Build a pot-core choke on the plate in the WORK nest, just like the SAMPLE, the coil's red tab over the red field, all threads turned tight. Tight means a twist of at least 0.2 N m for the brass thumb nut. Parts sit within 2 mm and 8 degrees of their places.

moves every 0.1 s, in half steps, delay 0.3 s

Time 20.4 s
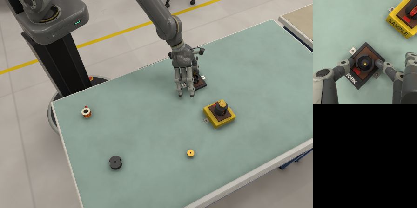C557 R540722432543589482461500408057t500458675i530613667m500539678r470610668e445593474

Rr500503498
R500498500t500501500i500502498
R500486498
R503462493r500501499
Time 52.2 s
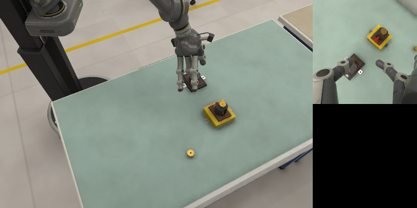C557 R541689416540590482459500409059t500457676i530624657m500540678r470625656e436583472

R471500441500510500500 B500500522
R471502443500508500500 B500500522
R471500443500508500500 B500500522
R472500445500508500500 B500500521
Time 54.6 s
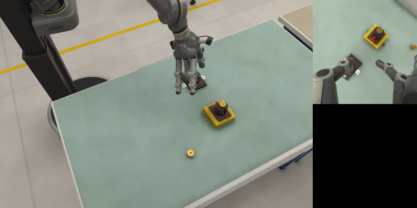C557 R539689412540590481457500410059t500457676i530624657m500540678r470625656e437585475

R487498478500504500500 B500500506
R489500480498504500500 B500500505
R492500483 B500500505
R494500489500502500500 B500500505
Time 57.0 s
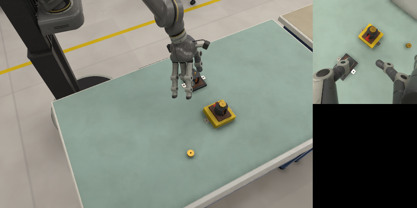C557 R536689407539590480455500411059t500457676i530624657m500540678r470625656e439582475

R493500524500494500500 B513500484
R494500528500494500500 B513500484
R495500532500494500500 B513500484
R493500532500494500500e485486505 B514500483
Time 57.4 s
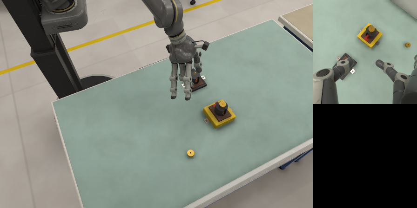C557 R535689406539590480454500411059t500457676i530624657m500540678r470625656e440580474

R493500532500494500500 B515500482
R493500532500494500500 B516499481
R493500534500492500500 B516499480
R492500537502492502500 B516499481
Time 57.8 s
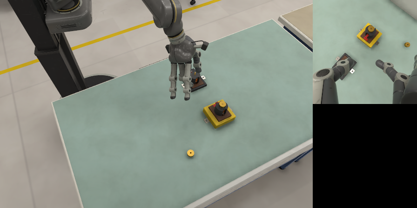C557 R535689406539590479454500411059t500457676i530624657m500540678r470625656e442576474

R494498540502492500500 B516499482
R497500542500492500500 B516499481
R494500540500492502500 B517499481
R494500538500492500500 B517499480
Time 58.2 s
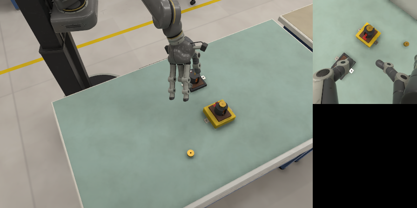C557 R534689405539590480454500411059t500457676i530624657m500540678r470625656e443574473

R494502540500492500500 B517499480
R493500541500492500500 B517499480
R495498542502492500500 B517499480
R495500542502492500500 B517499481
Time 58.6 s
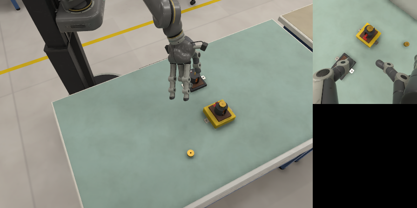C557 R534689405539590479453500412059t500457676i530624657m500540678r470625656e446570474

R493500541500490502500 B517499480
R495500542500490502500 B517499480
R496500540500492500500 B517499481
R494500540500492500500 B516500481
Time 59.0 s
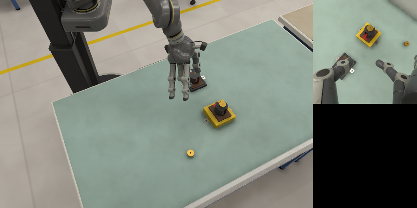C557 R534689406539590479453500412059t500457676i530624657m500540678r470625656e448568473

R494500540502492500500 B516500481
R494500540502492500500 B516499480
R494500536500492500500 B516499480
R496500538500492500500 B516499482
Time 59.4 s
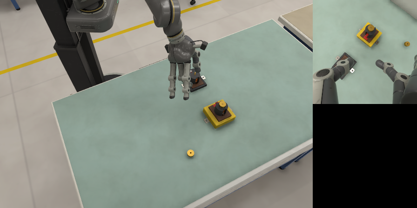C557 R534689407539590479454500411059t500457676i530624657m500540678r470625656e451565474

R496500540500492500500 B515500483
R498500539500492502500 B514500483
R498500535500492502500 B514499482
R495498532502494500500 B514499482
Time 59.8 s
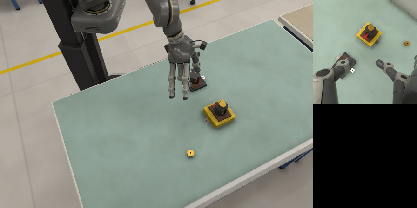C557 R534689407539590479454500411059t500457676i530624657m500540678r470625656e452563473

R497500531502494500500 B513500485
R499500533500492500500 B512500486
R499500533500492500500 B512500485
R498500527500494500500 B511500485
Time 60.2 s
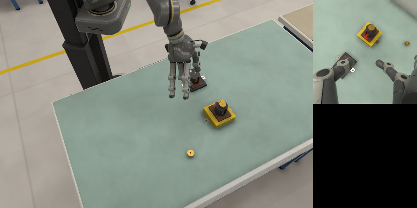C557 R534689407539590480454500411059t500457676i530624657m500540678r470625656e455561474

R497500525502496500500 B510500487
R498500527502496500500 B510500487
R497500525500494500500 B509500488
R501500522500494500500 B508500489
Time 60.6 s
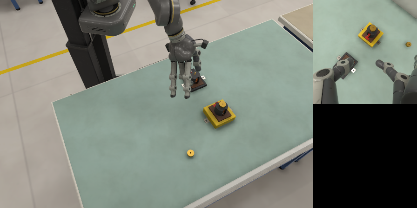C557 R535689408539590480455500411059t500457676i530624657m500540678r470625656e457560474

R500498520500496500500 B507500490
R500500520500496500500 B507500491
R502500518500496500500 B506500493
R503500514500496500500 B505500494
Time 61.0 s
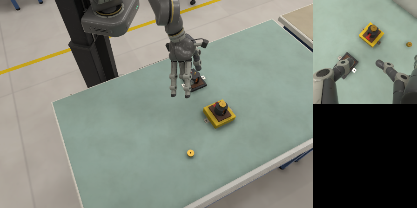C557 R535689409539590480455500411059t500457676i530624657m500540678r470625656e458559474

R501500514 B504500494
R501500512500498500500 B503500495
R502500510 B503500497
R501500506500498500500 B502500498
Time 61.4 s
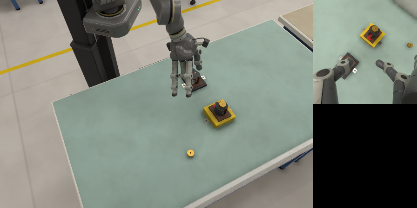C557 R536689409539590480456500410059t500457676i530624657m500540678r470625656e459558474

R503500505
R503500503502498500500
hold
R502500502
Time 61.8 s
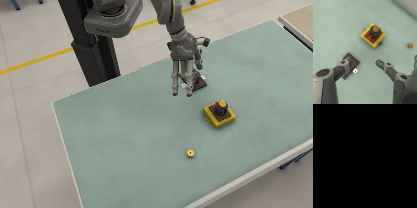C557 R537689410539590480456500410059t500457676i530624657m500540678r470625656e460558475

hold
hold
hold
R498510472500488502500
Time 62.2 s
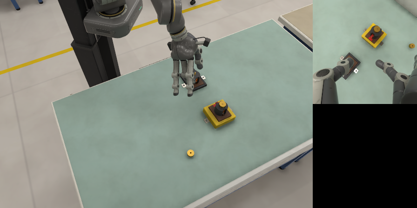C557 R537689411540590481457500410059t500457676i530624657m500540678r470625656e460558474

R496520444503474505500
R495530419505460511500
R494534407503448514500
R493534411501440516500
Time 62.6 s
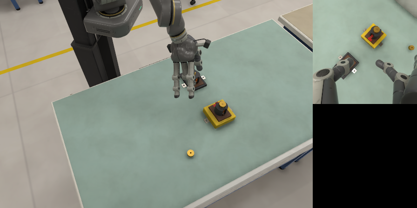C557 R537690407540590484463500407059t500457676i530624657m500540678r470625656e460559472

R492532418500440516500
R493530422498440517500
R496528425497440515500
R496526427495440515500
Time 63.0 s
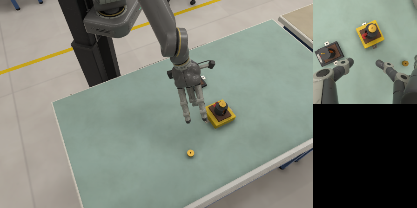C557 R535697388532595501503500400059t500457676i530624657m500540678r470625656e464569451

R497526429491440516500
R497528429489440515500
R496530427488440513500
R495532421486440511500
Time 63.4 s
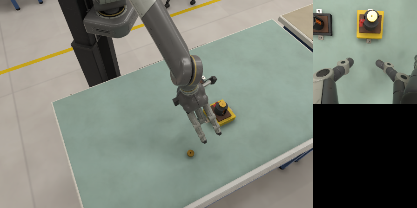C557 R533704372518598511548501412059t500457676i530624657m500540678r470625656e469583434

R495534419486442509500
R494536426487450507500
R495536431489460505500
R497532447490474502500
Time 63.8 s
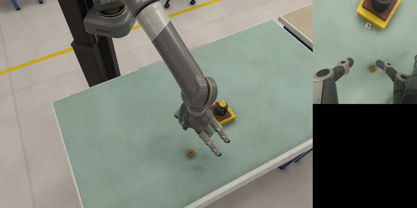C557 R532711355504600507582501443059t500457676i530624657m500540678r470625656e476598424

R497526468494486501500
R499514486
R501504496498500498500
R500500500
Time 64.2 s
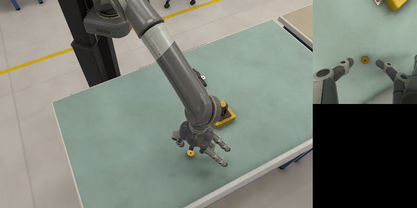C557 R531718342500600501594501467059t500457676i530624657m500540678r470625656e479612417

hold
Rt500505500m500496500
R500506500m500495500
R498512500t500505500
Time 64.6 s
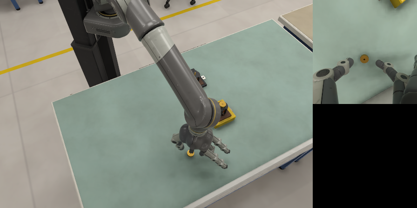C557 R531719340500600501595500468059t500457676i530624657m500540678r470625656e480614416

R498520500t500506500m500495500
R500524500t500505500m500495500
R500520502t500506498i500499501m500492498r500498502
R500510500t500502499i500501500m500498500r500500501
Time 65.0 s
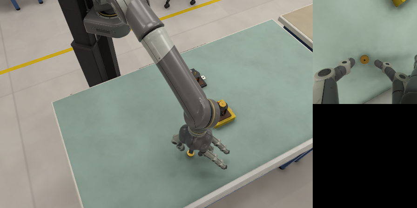C557 R530721340500600500595500468050t500462676i530624657m500536678r470625656e479614416

R500504500t500507498i500498502m500492498r500497502
Rt500500501i500500499m500502501r500500499
Rt500499501m500502501r500501499
Ri500504496
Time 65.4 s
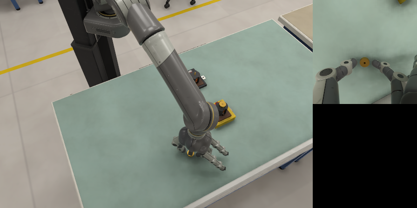C557 R530725340500600500595500468039t500467675i530625657m500530677r470625657e480616416

Rt500503500i500504496m500497500
Rt500512500m500488500r500503497
hold
Rt500512500m500489500
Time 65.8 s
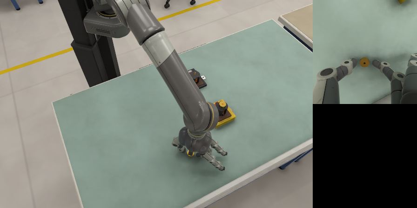C557 R531725341500600500595500468040t500467676i530620661m500530678r470622659e480617416

Rt500502499i500504496m500496498r500502498
Rt500507496i500501499m500487494r500499500
Rt500512494i500497502m500478490r500496503
Rt500513494i500495504r500494505
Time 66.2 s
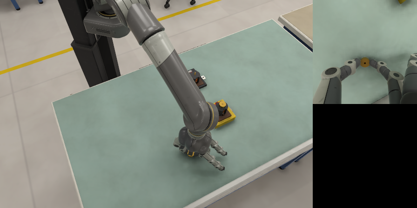C557 R531725341500600500595500468022t500477677i530620662m500522679r470621660e480616416

Rt500515495i500494504m500479492r500495504
Ri500497502r500496503
Ri500498501r500496502
Ri500501499r500497502
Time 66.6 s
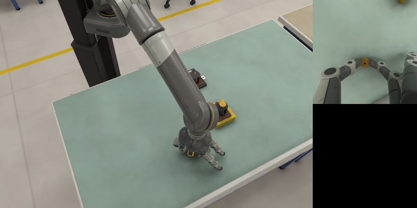C557 R531725341500600500595500468020t500477675i530611668m500520677r470613667e480617416

hold
R500496500r500495503
R500474500500496500500i500504497r500496502e490488502
R500444500500488500500
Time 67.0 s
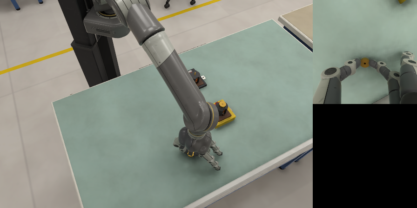C557 R531725341500600500595500468020t500477675i530604673m500520677r470609670e480617416

R498412500500472500500r500497502
R502396508500456500500r500495502
R505404534500446500500
R508428564500442500500
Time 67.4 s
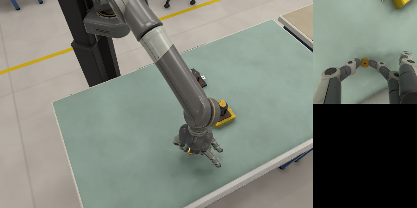C557 R530717340500600500597500474020t500477675i530602674m500520677r470605672e478614416

R508456584500440502500r500496502
R510480592500440502500r500495502
R511496590500440502500
R509502588502440502500e477462526
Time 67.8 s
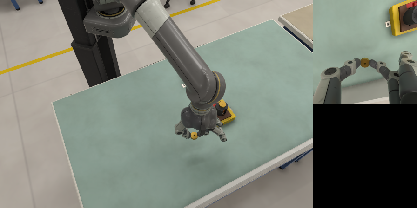C557 R532698350501600499599499516020t500477675i530602674m500520677r470599674e474599423

R509506586502440500500
R510508584502440500500
R510506584502440500500
R511506586502440500500
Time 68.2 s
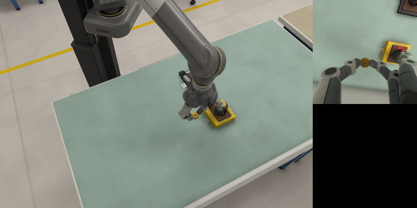C557 R534697370500600499581500559020t500477675i530602674m500520677r470594676e469587430

R509508588500440502500
R509508588500442502500
R512508592502442500500
R511508596502440500500
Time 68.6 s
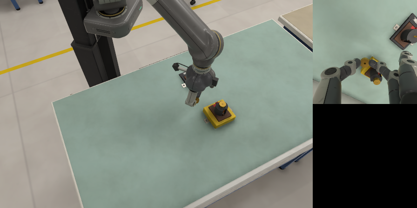C557 R536699388500600500546500589020t500477675i530602674m500520677r470594676e466580436

R512510602502442500500e496484519
R513512608502446500500e500486516
R510512594500456500500e503488516
R508514576500468500500
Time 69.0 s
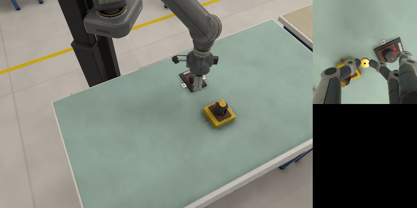C557 R538701409500600500501500600020t500477675i530602674m500520677r470594676e465575441

R505516552502482500500
R503516534502490500500
R501510516
hold
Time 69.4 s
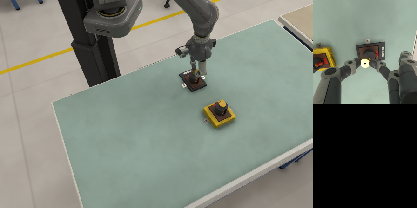C557 R541705429500600499470501595020t500477675i530602674m500520677r470594676e466573445

hold
hold
R498500502
R497500503
R496504501
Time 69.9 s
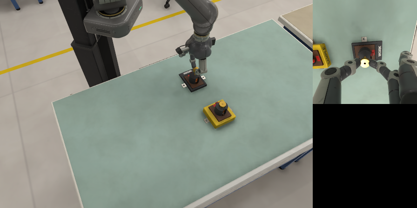C557 R541706431500600500468500595020t500477675i530602674m500520677r470594676e467573445

R498508498
R500510498
R502510500
R502510502
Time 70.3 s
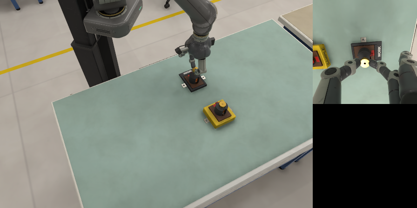C557 R540707432500600500469500595020t500477675i530602674m500520677r470594676e467573445

R500500500
hold
hold
hold
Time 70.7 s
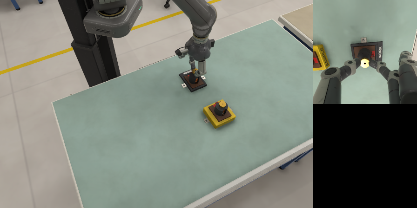C557 R541709432500600500469500595020t500477675i530602674m500520677r470594676e468574444

hold
hold
hold
R500500502
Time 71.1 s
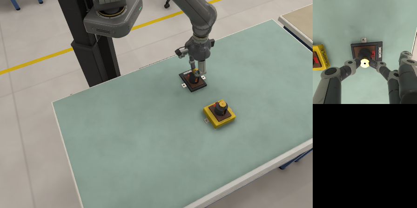C557 R541708432500600500469500595020t500477675i530602674m500520677r470594676e467574445

R498502502
R498504500
R498504498
R500504498
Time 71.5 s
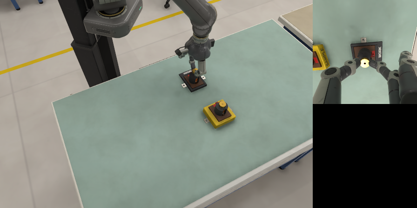C557 R541708432500600500469500595020t500477675i530602674m500520677r470594676e467574445

R500504498
R502506498
R504506499
R502504500
